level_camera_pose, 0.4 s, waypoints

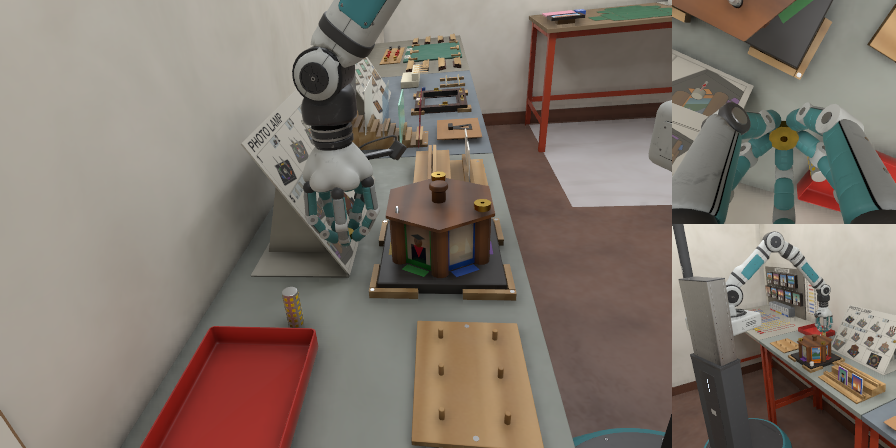R -31 378 661, 0 100 -1, -62 0 -79, 21, tips 0 -19 147, 17 -6 146, 10 15 146, -11 15 146, -17 -5 146. Base. Camera 502, -6 48 88, 99 12 0
R492594415500600499438500421021t500500500i500500500m500500500r500500500l500500500 B500500500

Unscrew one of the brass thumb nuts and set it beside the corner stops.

R486605411500600500401500486005t500514493i484507490m492484491r509483489l516505490
